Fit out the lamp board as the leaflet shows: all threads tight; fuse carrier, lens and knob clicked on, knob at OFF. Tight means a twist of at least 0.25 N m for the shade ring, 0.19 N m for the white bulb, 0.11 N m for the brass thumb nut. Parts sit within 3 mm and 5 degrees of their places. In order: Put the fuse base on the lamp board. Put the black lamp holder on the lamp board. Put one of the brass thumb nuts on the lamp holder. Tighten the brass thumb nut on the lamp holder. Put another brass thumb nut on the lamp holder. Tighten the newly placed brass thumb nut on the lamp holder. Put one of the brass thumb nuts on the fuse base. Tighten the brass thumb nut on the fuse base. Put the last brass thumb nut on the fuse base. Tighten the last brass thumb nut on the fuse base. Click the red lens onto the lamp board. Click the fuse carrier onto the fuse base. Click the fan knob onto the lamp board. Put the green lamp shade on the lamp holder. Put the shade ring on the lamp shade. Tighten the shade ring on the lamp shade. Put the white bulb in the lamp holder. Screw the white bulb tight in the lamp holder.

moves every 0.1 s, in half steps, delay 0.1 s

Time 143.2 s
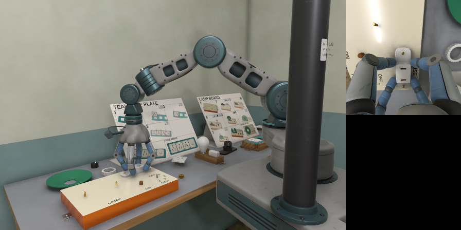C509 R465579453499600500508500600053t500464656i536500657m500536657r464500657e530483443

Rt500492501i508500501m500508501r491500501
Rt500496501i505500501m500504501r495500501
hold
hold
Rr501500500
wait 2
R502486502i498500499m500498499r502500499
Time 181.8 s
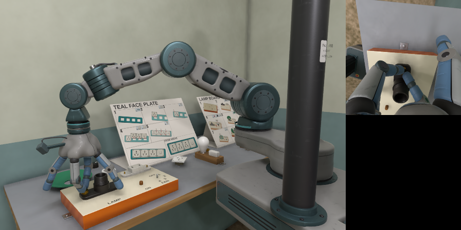C509 R435577410500600500498500600003t500489654i606500651m500511654r393500651e503489420

Rt500489504m500513505r489500491
Rt500497501
R500500500500490500500t500501500m500501501
R500500500500464500500m500498499
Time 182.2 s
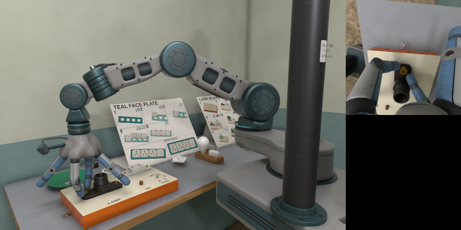C509 R436577410500600500498500600029t500476658i623500639m500524658r378500640e503489420

R500500500500444500500
R500500500500438500500
R500500500500450500500
R500500500500474500500
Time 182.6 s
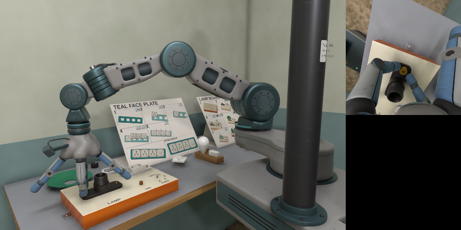C509 R436577410500600500464500593025t500478658i624500638m500522658r376500638e503489420

hold
hold
Rt500505500m500495500
hold
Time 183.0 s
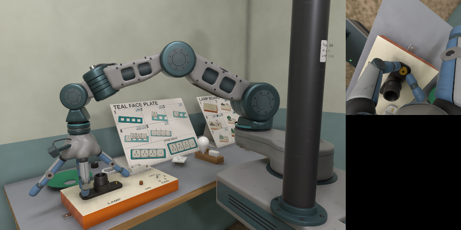C509 R436577410500600500453500588025t500478658i624500638m500522657r376500638e503489420

R500502500t500506500m500495500
Rt500506500m500495500
Rt500504498m500494497
Rt500512493i498500502m500481489r502500502
Rt500519487i494500505m500469479r506500505
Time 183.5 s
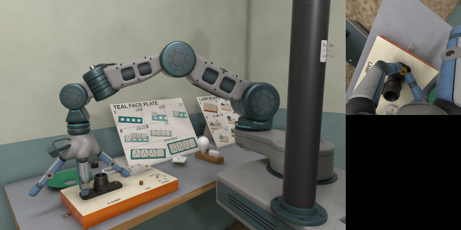C509 R436577409500600500454500589015t500484659i624500638m500518658r376500638e503489420

Rt500521487i493500506m500468478r507500506
Rt500513492i493500506m500478485r507500506
Rt500514491i493500505m500477484r507500505
Rt500515490i493500505m500476483r507500505
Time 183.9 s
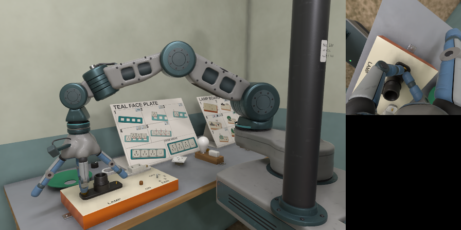C509 R435577409500600500454500589002t500490654i617500644m500510654r383500644e503489420

Ri493500505m500475482r507500505
Rt500516489i493500505m500474481r507500505
R502508502i493500505r507500505
R502510502500502500500i496500503r504500502
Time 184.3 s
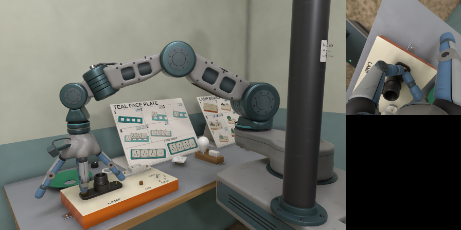C509 R435577410500600500454500589002t500490654i609500650m500510654r391500650e503489420

R502512500500512500500i499500500r501500500
R502512500500524498500i503500498r499500499
R502510500500530498500t500517490r503500501e498510500
R502510500500530498500i503500498r505500503
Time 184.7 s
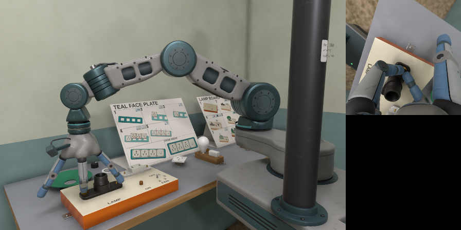C509 R435577410499600500462500592002t500490654i606500652m500510654r394500652e503489420

R502512500500530498500
R502512500500530498500r505500502
R502512500500532500500r502500501
R502512500500530500500
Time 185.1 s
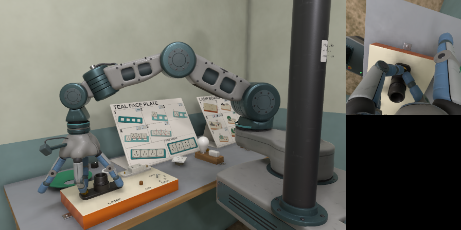C509 R435577410500600500483500599002t500490654i609500650m500510654r399500655e503490420

R502512500500520498500r502500501
hold
hold
R502506498
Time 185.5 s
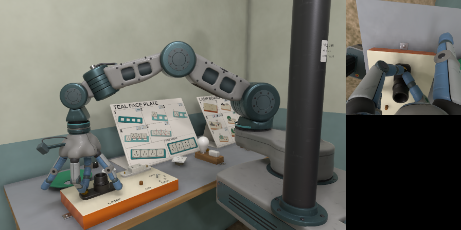C509 R435577410500600500498500600002t500490654i609500650m500510654r402500656e503489420

R502502498t500511493i503500497m500481487r494500497
Rt500500499i506500496m500496497r485500491
Rt500490503i513500490m500509503r481500488
R504502500500500500500t500488504m500512504
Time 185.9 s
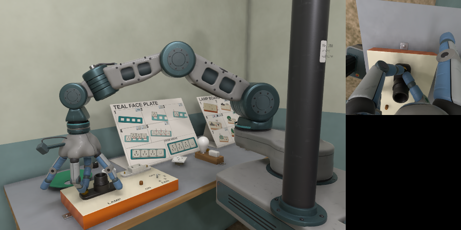C509 R435577410500600500498500600002t500489654i611500648m500510654r397500653e503489420

Rt500487504m500514504r487500490
R502502502t500495501i505500496m500513504r490500492
Rt500499500m500506502
Rt500502500m500500501r497500497
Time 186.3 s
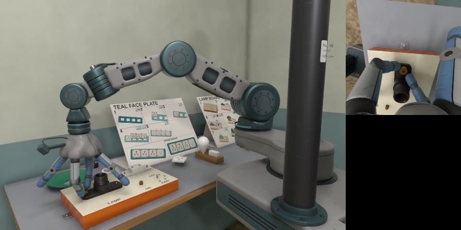C509 R436577410500600500498500600027t500477658i622500640m500523657r379500641e503489420

R500500500500492500500m500497500
R500500500500478500500
R500500500500468500500
R500500500500464500500
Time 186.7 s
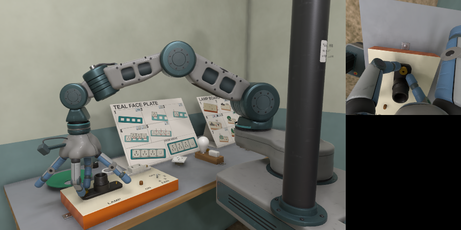C509 R436577410500600500491500600025t500478658i624500638m500522658r376500638e503489420

R500502500500462500500
R500502500500464500500
R500500500500464500500
R500500500500464500500e502510502
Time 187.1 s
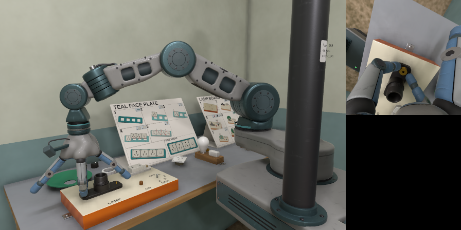C509 R436577410500600500464500593024t500479658i624500638m500522658r376500638e503489420

R500500502500464500500
R502500502500464500500
R501502486500472500500
R504506459
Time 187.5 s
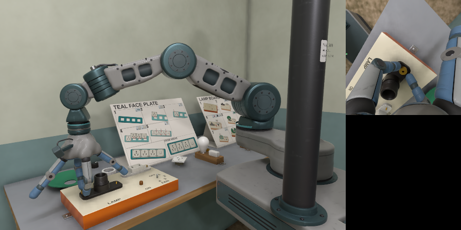C509 R436577410500600500440500580024t500479658i624500638m500522658r376500638e504490421

R516506464
R538502500
R529502543m500492497
R493504571m500485495
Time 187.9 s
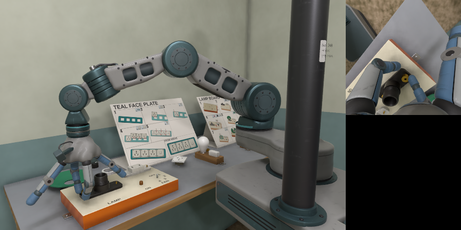C509 R437578404499600500435499576033t500479658i624500638m500530660r376500638e506489419

R451504547m500486495
R439504498m500497499
R463500456m500501500
R501504430t500512496m500503501
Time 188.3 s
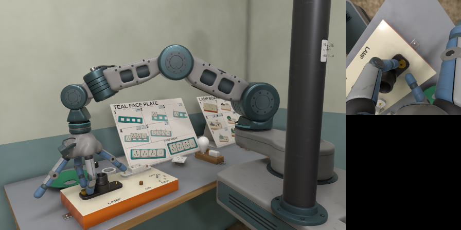C509 R434578414502600500435502576031t500468661i624500638m500519656r376500638e501492422

R548502455t500509497e541480484
R564494501t500502499e551474509
R535498547t500499500e529486527
R496506577m500489496e494512535
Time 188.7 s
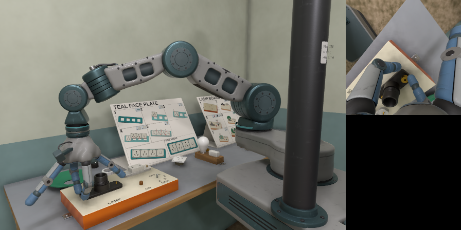C509 R437577404498600500434499576032t500481657i624500638m500532661r376500638e506489418

R457502553500502498500m500486496
R438502500m500495498
R461500454m500499500
R498502426t500511497m500502501
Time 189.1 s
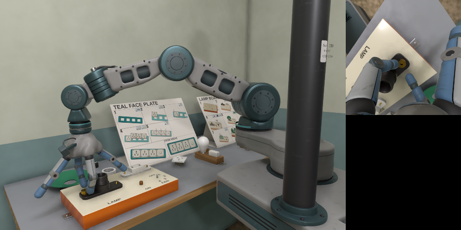C509 R435578415502600500435501576029t500472659i624500638m500520657r376500638e501492422

R547504451t500510497
R564494501t500502499
R533498547t500499500
R497504583m500491497
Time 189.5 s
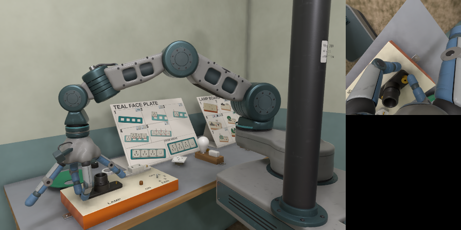C509 R437577403497600500434499575030t500480657i624500638m500529660r376500638e506489418

R467504570m500487495
R442502506m500494498
R462500466500508502500m500499499e474520481
R493496456501524508500t500508498m500501501
